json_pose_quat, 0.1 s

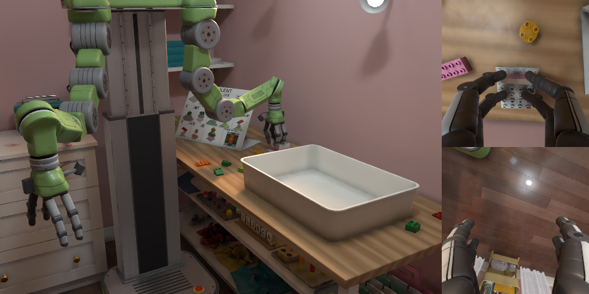R 588 -440 155, 0 1 -100, 94 35 0, 126, tips 18 -74 147, 18 74 147, -18 74 147, -18 -74 147. L 31 587 60, 1 4 -100, -100 -3 -1, 28, tips 19 22 147, 18 -22 147, -18 -21 144, -18 18 145. Base. Camera 1541 -513 627, -84 45 -30, 48 88 -1
{"right": {"position": [0.588, -0.440, 0.155], "rotation": [0.001, -0.571, -0.821, -0.003], "gripper": 0.126, "thumb": [0.018, -0.074, 0.147], "index": [0.018, 0.074, 0.147], "middle": [-0.018, 0.074, 0.147], "ring": [-0.018, -0.074, 0.147]}, "left": {"position": [0.031, 0.587, 0.060], "rotation": [0.019, -0.716, 0.698, 0.009], "gripper": 0.028, "thumb": [0.019, 0.022, 0.147], "index": [0.018, -0.022, 0.147], "middle": [-0.018, -0.021, 0.144], "ring": [-0.018, 0.018, 0.145]}, "base": [0.000, 0.000, 0.000]}

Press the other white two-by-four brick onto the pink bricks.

{"right": {"position": [0.587, -0.437, 0.157], "rotation": [-0.001, -0.571, -0.821, -0.001]}, "left": {"position": [0.029, 0.584, 0.042], "rotation": [0.004, -0.718, 0.696, 0.001], "thumb": [0.019, 0.022, 0.146], "index": [0.018, -0.022, 0.146], "middle": [-0.018, -0.023, 0.148], "ring": [-0.018, 0.024, 0.147]}, "base": [0.000, 0.000, 0.001]}
